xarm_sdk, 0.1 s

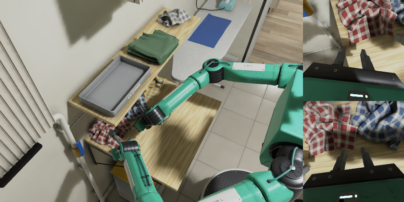R 721 132 46, 58 -4 -82, -6 -100 0, 40. L 717 296 47, 52 -23 -82, -42 -91 0, 40. Base. Camera 285 716 1110, 32 -55 -77, -87 -50 -1
right.set_servo_cartesian([721.5, 132.0, 45.8, 179.8, -35.3, -3.3])
right.set_gripper_position(309)
left.set_servo_cartesian([717.3, 296.4, 46.9, -179.7, -34.7, -24.8])
left.set_gripper_position(309)
base.move(0.0, 0.0, 0.0)

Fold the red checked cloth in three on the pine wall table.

right.set_servo_cartesian([723.0, 132.2, 46.5, 180.1, -35.7, -3.5])
left.set_servo_cartesian([720.3, 296.2, 46.6, -179.8, -34.7, -24.8])
